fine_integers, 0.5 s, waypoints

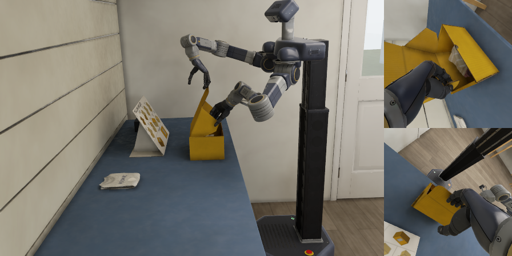R 506 -59 375, 34 6 -94, -94 0 -34, 69, tips 14 5 125, 21 89 125, 4 89 125, -13 90 122, -27 89 109. L 418 97 189, 59 28 -76, -22 96 18, 0, tips 15 -41 123, 21 -56 125, 4 -56 125, -12 -54 121, -27 -54 109. Base. Camera 497 1956 728, 2 -96 -29, -100 -1 -4
50629,-5923,37454,-20151,19939,-2907,6900,1449,504,12450,2138,8921,12531,375,8888,12499,-1268,8981,12158,-2723,8896,10922,41764,9666,18901,-1988,24478,3286,0,1528,-4081,12324,2067,-5566,12501,390,-5586,12474,-1187,-5368,12122,-2748,-5368,10947,0,0,0

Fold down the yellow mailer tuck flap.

48438,-5951,36032,-20141,19941,-2890,6962,1454,473,12449,2134,8941,12530,376,8948,12498,-1264,9002,12157,-2792,9186,10813,41800,9666,18880,-1970,24509,3308,0,1542,-4972,12025,2107,-5123,12383,399,-5542,12520,-1179,-5324,12109,-2740,-5412,10948,-3,-5,0
